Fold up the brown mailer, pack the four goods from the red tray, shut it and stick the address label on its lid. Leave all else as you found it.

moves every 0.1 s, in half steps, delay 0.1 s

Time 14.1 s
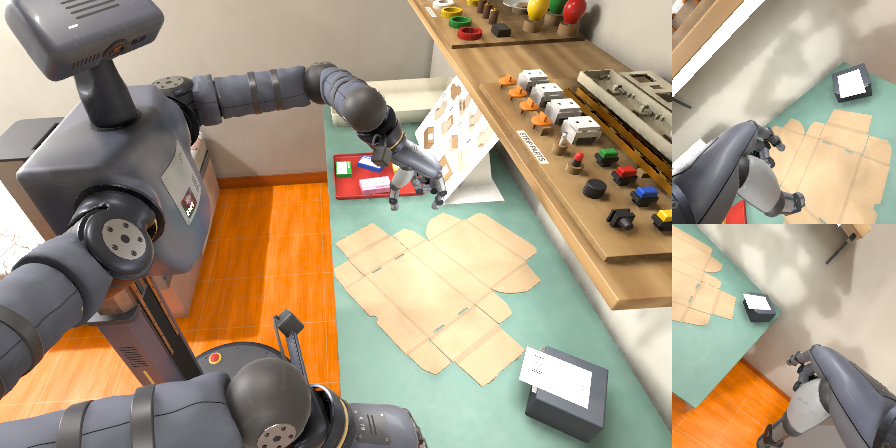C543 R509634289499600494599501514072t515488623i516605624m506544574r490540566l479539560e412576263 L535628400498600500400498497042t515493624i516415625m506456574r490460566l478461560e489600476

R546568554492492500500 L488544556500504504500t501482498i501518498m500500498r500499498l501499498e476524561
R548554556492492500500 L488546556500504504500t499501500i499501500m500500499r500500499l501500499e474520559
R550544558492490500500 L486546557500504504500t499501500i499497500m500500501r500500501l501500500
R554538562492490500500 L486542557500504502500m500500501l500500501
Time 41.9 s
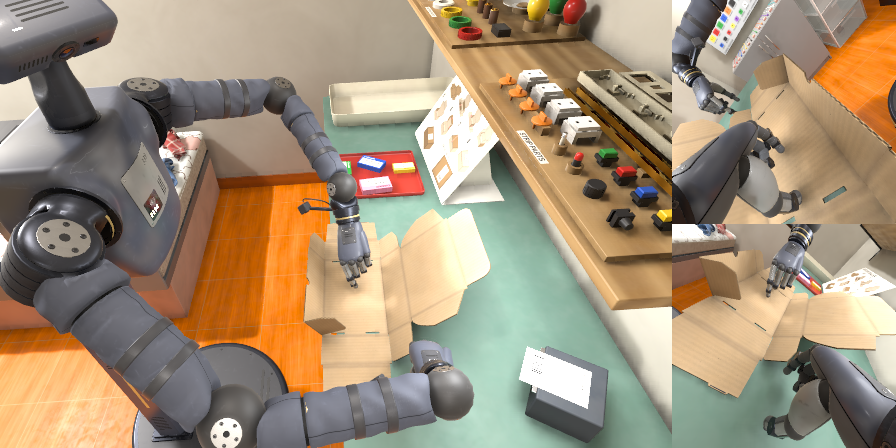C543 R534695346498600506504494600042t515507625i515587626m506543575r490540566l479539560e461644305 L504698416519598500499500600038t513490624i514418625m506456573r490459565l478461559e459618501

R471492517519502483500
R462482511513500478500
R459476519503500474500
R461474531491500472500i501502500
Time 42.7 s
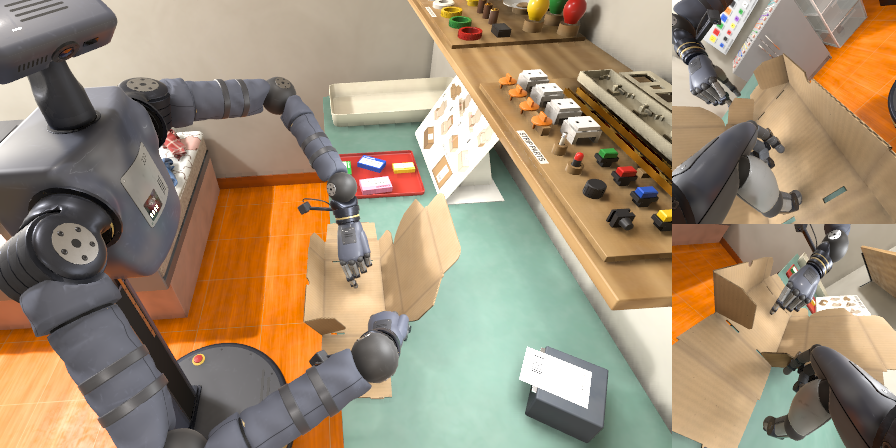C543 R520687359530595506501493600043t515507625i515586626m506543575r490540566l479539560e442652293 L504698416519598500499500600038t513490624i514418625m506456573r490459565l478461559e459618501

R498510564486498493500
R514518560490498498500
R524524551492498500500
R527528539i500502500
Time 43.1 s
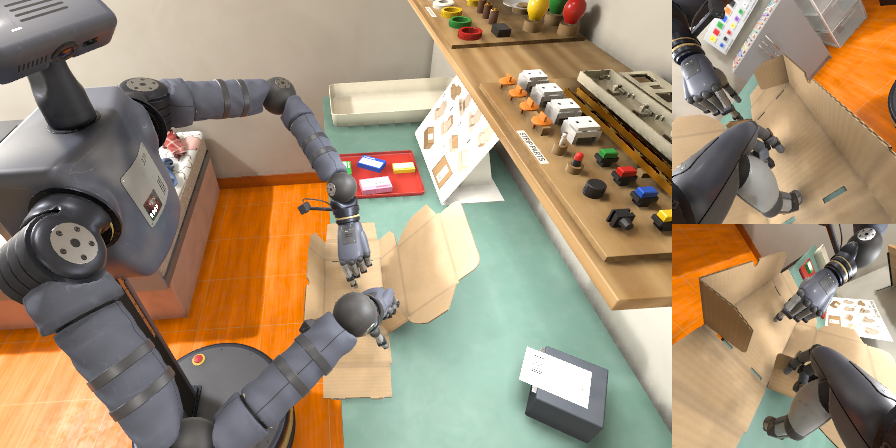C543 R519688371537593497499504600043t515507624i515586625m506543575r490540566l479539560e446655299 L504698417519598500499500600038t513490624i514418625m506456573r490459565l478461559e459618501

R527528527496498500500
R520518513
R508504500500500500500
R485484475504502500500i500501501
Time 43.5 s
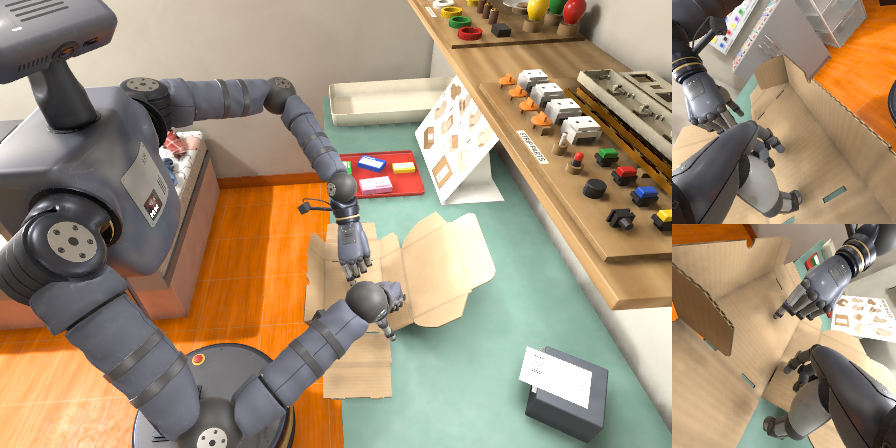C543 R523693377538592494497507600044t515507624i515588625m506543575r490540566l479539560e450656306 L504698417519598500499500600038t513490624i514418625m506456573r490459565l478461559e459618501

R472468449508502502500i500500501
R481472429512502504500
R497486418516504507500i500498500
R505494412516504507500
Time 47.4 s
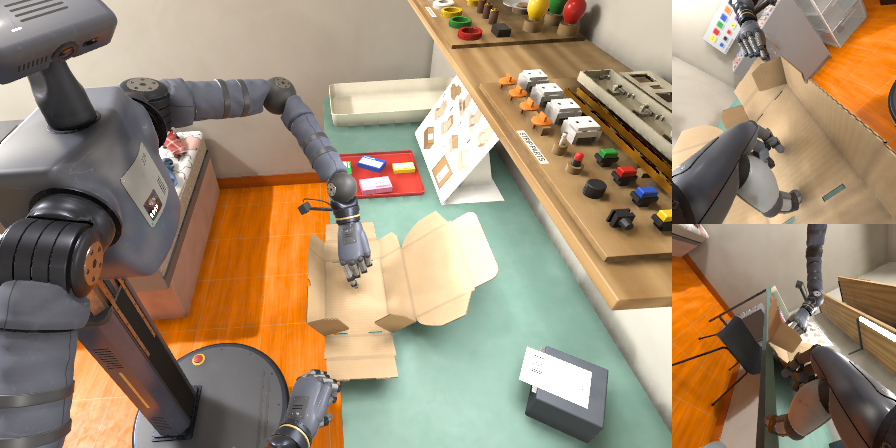C543 R489696336544581539499457590036t515511624i516581626m506544575r490540566l479539559e398651276 L505698416519598500499500600037t513489624i513417625m506456573r490459565l478461559e459618501

R511464528532494509500t500509500i499496500
R509466536526494509500t500511500
R510466544520494511500t500505500i499495500
R510466552518494511500t500503500i499495500
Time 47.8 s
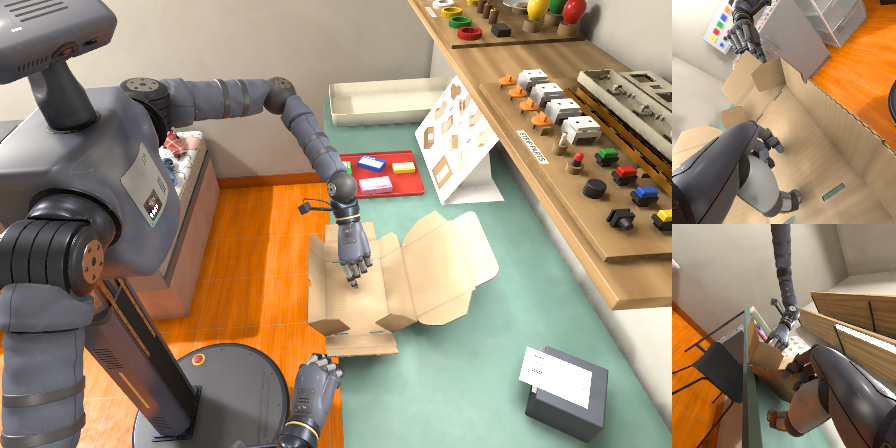C543 R490687344536572560498436577026t515519624i516576626m506544574r490540566l479539559e401655280 L505698416520598500499500600037t513489624i513417625m506456573r490459565l478461559e459618501

R510470556514492509500
R508474560510492510500t501514498i501487498m500500498r500500498l500500499e530506509
R508478562504492512500t502526493i503476492m500500497r500500497l501500497
R508486562496490512500t502527492i503476492m500500497
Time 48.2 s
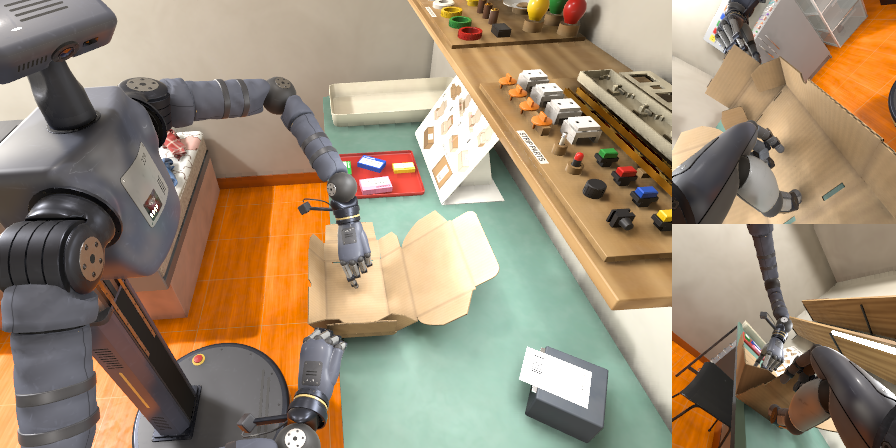C543 R490681356527568568499429571014t515526624i516566624m506544573r490540565l478539559e406658283 L505698416519598500499500600037t513489624i513417625m506456573r490459565l478461559e459618501

R508492562486490512500t499491502i498513503m500500502r500500502l500500501
R506494562476492511500t499482505i497525507m500500502r500500502l500500502
R506498558470492511500i497528505
R506504556468494509500i498519501m500500501r500500501l500500501
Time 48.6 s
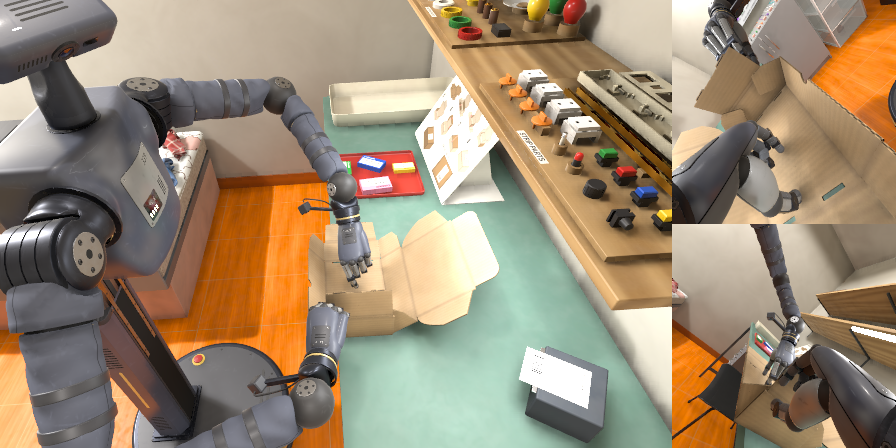C543 R490679369516578560499439579015t515526624i515569625m506544573r490540565l479539559e416656283 L505698416519598500499500600037t513489624i513417625m506456573r490459565l478461559e459618501

R506508554466496507500
R506510556466498505500t500499500
R507500526478500503500i500504500
R505482470496502498500i500502501e493474472
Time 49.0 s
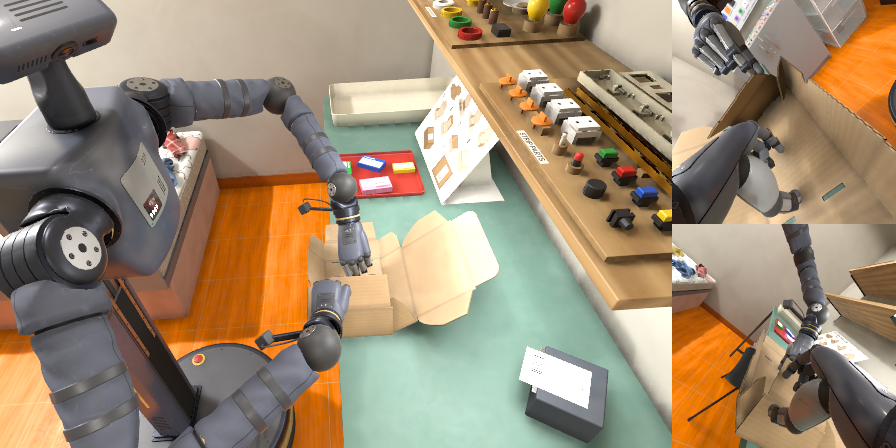C543 R490680379511591540499459591025t515522624i514580626m506543574r490540566l478539560e430653285 L505698416519598500499500600037t513489624i513417625m506456573r490459565l478461559e459618501

R503474428506502496500i500499501e466462451
R503480412502502498500i500495500
R505486410494500498500i501494500
R505490414488500500500i501494499
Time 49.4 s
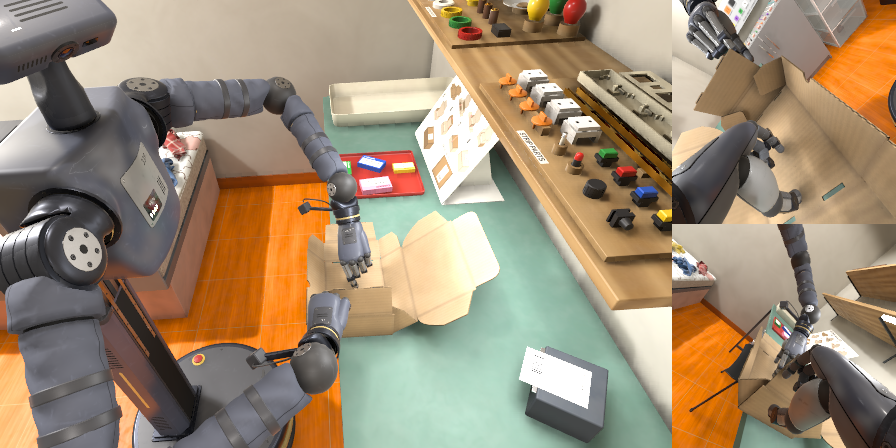C543 R491675364514591540499460591024t515522624i514579626m506543574r490540566l478539560e426646277 L505698416519598500499500600037t513489624i513417625m506456573r490459565l478461559e459618501

R505492414482500501500i501495499
R507490412476500501500i500496499
R506478440470500501500
R504458494466500501500
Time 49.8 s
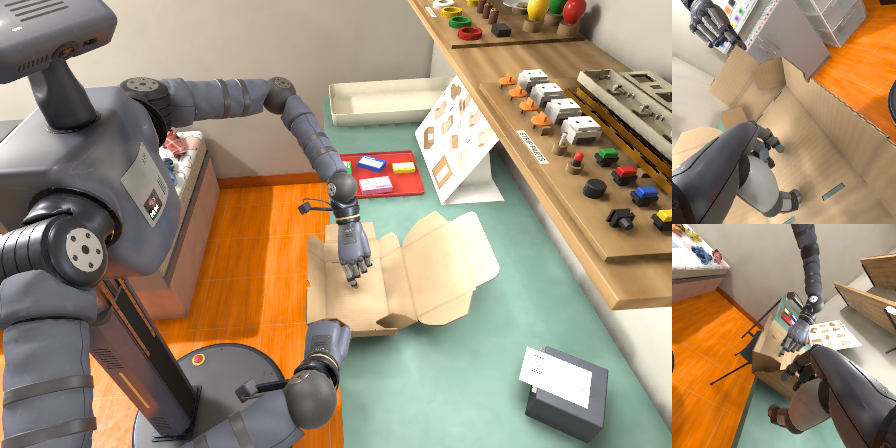C543 R491673347514595529499471596021t515522624i515573625m506543574r490540566l478539560e421635269 L505698417519598500499500600037t513489624i513417625m506456573r490459565l478461559e459618501

R504454544468500501500
R507468580474500501500
R510486600482500501500t500491500i500509500
R514498606486500501500t500489500i500510500
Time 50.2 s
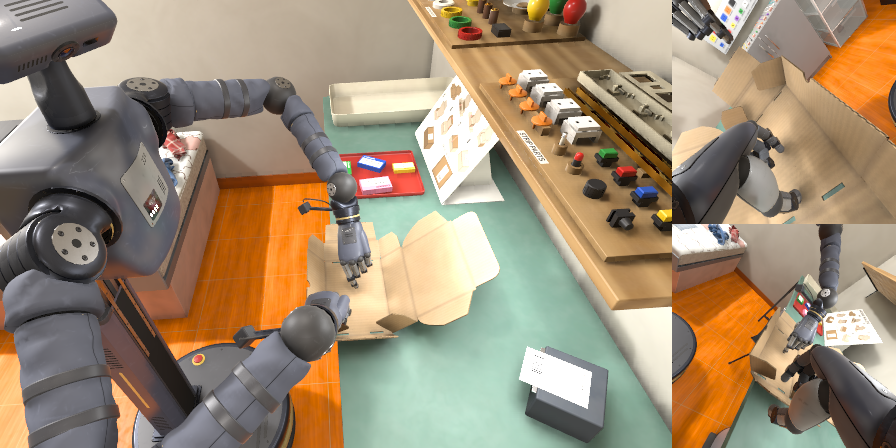C543 R491665355514599505499495600021t515522624i515572625m506543574r490540566l478539560e431633272 L505698417519598500499500600037t513489624i513417625m506456573r490459565l478461559e459618501

R524508603492500498500i500509500
R540516599
R549524594500500498500
R551530590500500496500
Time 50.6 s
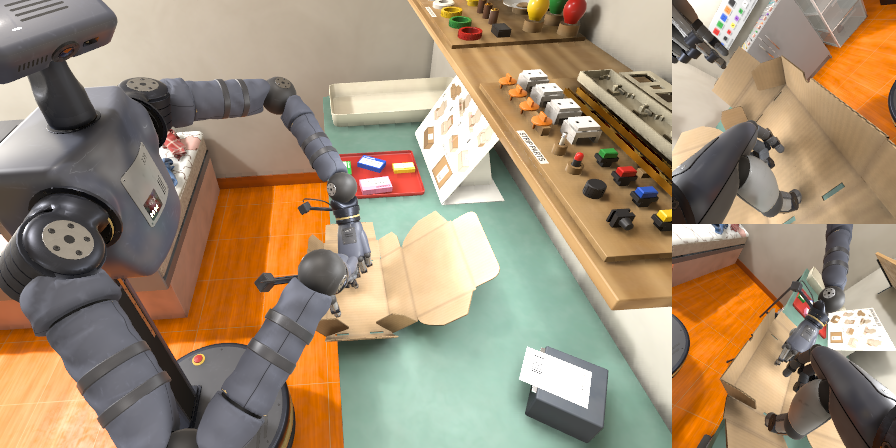C543 R496666376515599500499500600037t515511624i515582625m506543574r490540566l478539560e449642289 L505698417519598500499500600037t513489624i513417625m506456573r490459565l478461559e459618501

R543544575500500496500
R530562549
R517582525502500498500
R510594508
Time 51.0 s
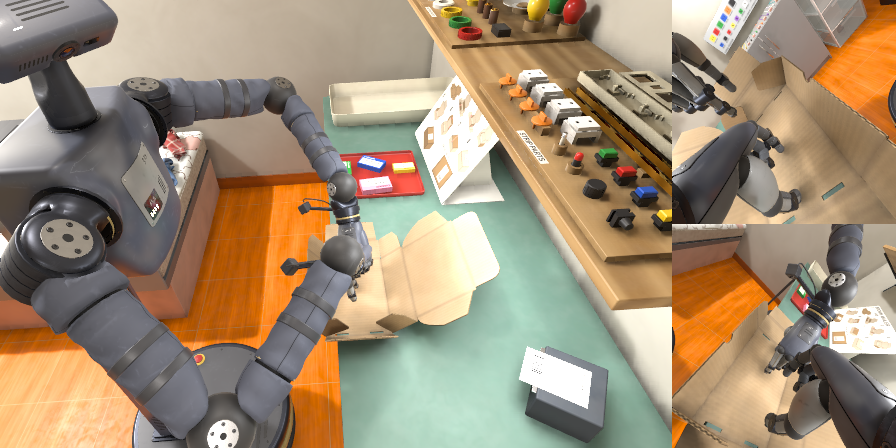C543 R504677390517599499499501600037t515511624i515583625m506543574r490540566l478539560e457648303 L505698417519598500499500600037t513488624i513417625m506456573r490459565l478461559e459618501

R506596500
R504586500
R502572500
R504556500
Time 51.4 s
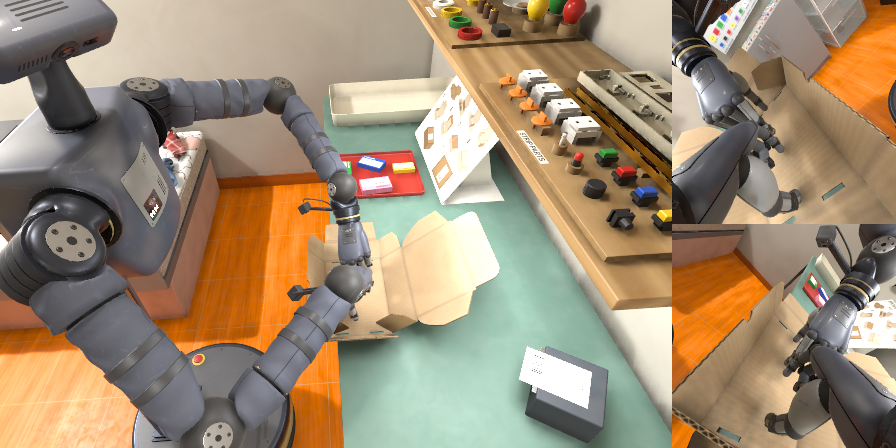C543 R504696391517598500499500600037t515511624i515582625m506543574r490540566l478539560e451654305 L505698417519598500499500600037t513489624i513417625m506456573r490459565l478461559e459618501

R504536500
R504536498
Ri501503500
Rt501502501
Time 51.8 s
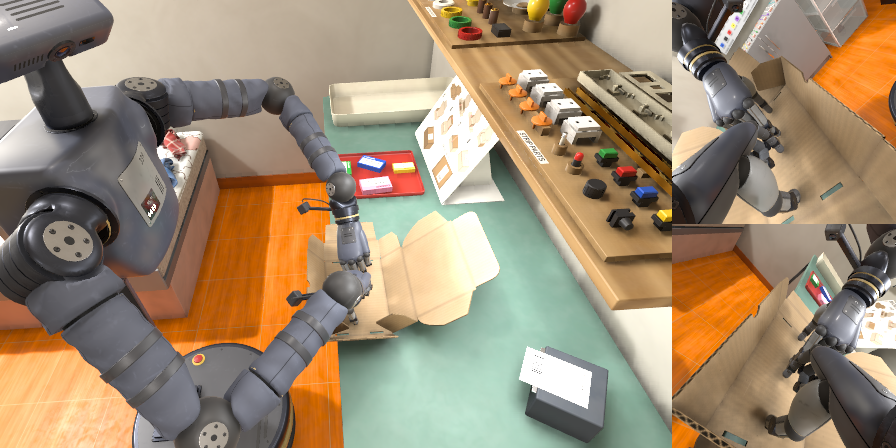C543 R504698391519598501499500600038t514509624i514580625m506543574r490540566l478539560e450656306 L504698417520598500499501600036t512488624i513416625m506456573r490459565l478461559e459618501

Rt501503501i501504501
Ri501504501 L494516506t503501501i502501501m500500501
Rt501503500 L492488510t503502501i502500501e496480512
Rt501504500i501505501 L491452514t503504500i502499500m500500501r500500501e493462522
Rt501505500i501506500 L491418514m500500501l501500501e487450530
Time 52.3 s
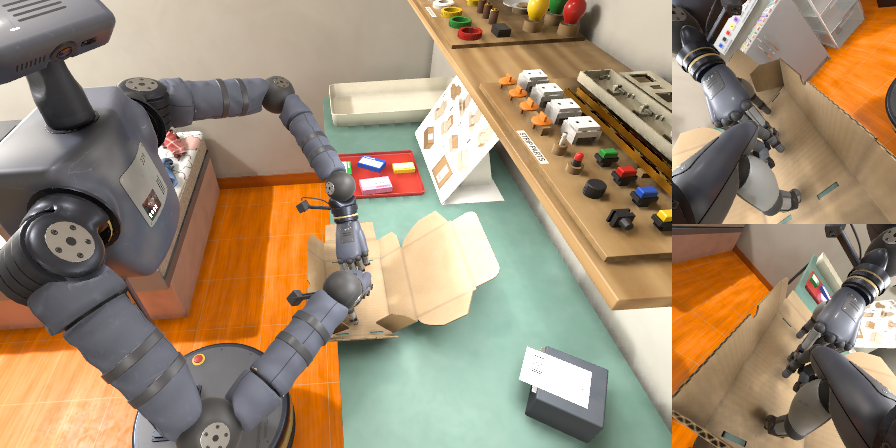C543 R504698391519598500499500600038t515508624i515580625m506543574r490540566l478539560e450656306 L503697418518598500500500600037t514489624i514416626m506456573r490459565l478461559e458617502

Ri501507500 L481420521t501509500i501491500e477450539
R504536496t500506500i500508500 L475436533498500500500t500509500i500492500e466462545
L468460551496498498500e448476556
L458482570494496496500t500503500i500498500e428484567
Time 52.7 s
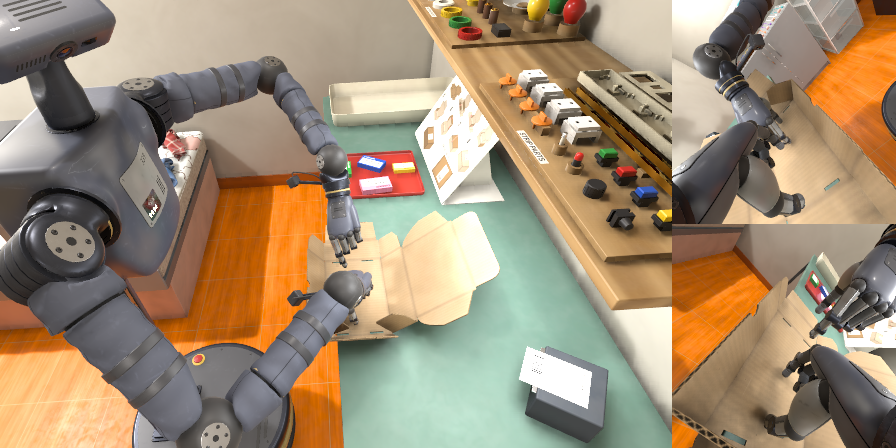C543 R504698391519598500499500600038t515509624i516581625m506543574r490540566l478539560e450656306 L498681423519598500500500600048t515496624i515409626m506456574r490459566l479461560e453607510

Rt501506501i500507501 L453496580494496496500e412498569
Ri500508501 L451502582494496494500e404502563
L449506578494498494500
L444508570494498496500
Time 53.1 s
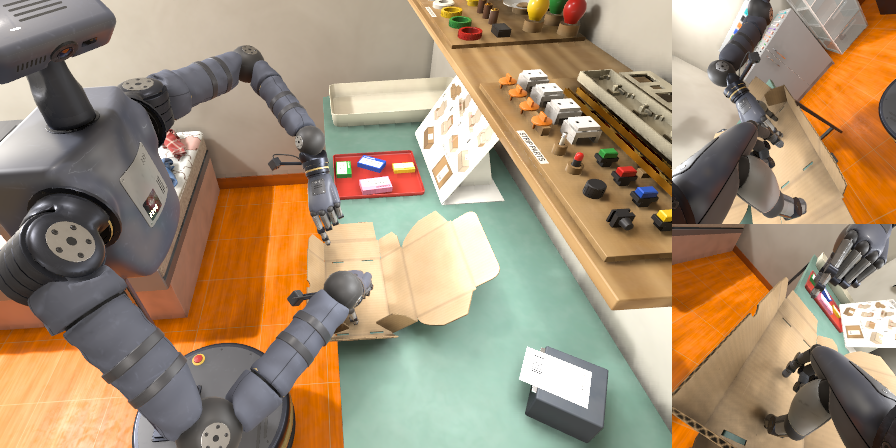C543 R504698391519598501499500600038t515509624i515581625m506543574r490540566l478539560e450656305 L487677439524597496497505600052t515499624i515407626m506456574r490459566l479461560e435605525

Rt501507500i500509500 L438516556496498498500
Rt500507500i499510500 L429526539498498500500
L443536524
L474546513
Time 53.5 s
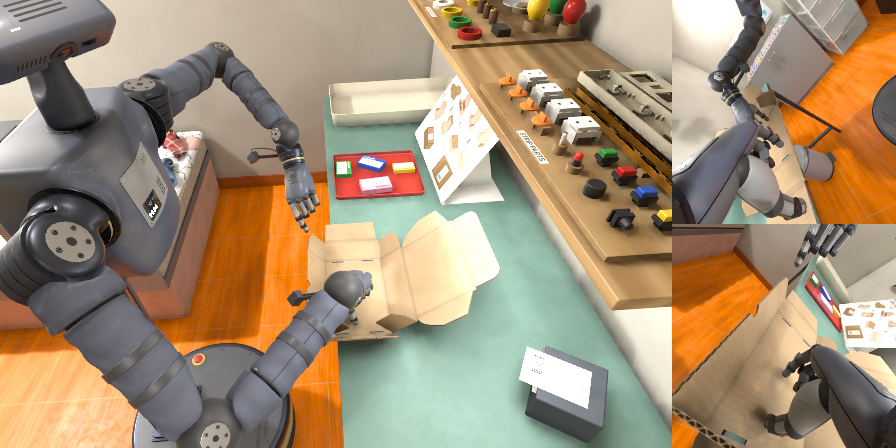C543 R504698391519598501499500600037t515510625i515581626m506543574r490540566l478539560e450656305 L471680451527596493495508600052t515499624i515407626m506456574r490459566l479461560e413605533

Rt501507500i500510500 L510554508
Ri500510500 L538552505
Ri500511500 L556538504e549512484
L566518504500500504500
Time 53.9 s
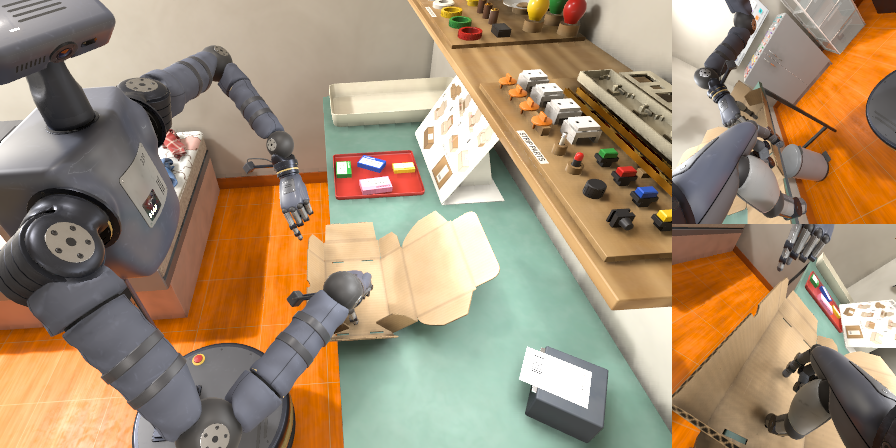C543 R504698391519598501499500600037t515510625i515582626m506543574r490540566l478539560e450656305 L470690452526596493495508600052t515499624i515407626m506456574r490459566l479461560e414608533

Ri500511499 L568496498502500506500
L568482488506500510500
Ri500511499 L565478472511500516500
Ri501496500 L560482456513500520500
